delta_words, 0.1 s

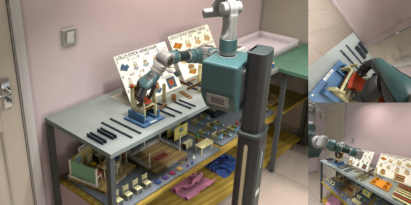R -37 922 1964, -18 97 18, -66 1 -75, 45, tips 15 16 125, 23 76 125, 6 75 126, -10 41 65, -21 39 58. Base. Camera 1037, 0 43 90, 100 -1 0

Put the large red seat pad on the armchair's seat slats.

R down 10 tipaway 0 close 4t500503500i500499500m500498500l500500500
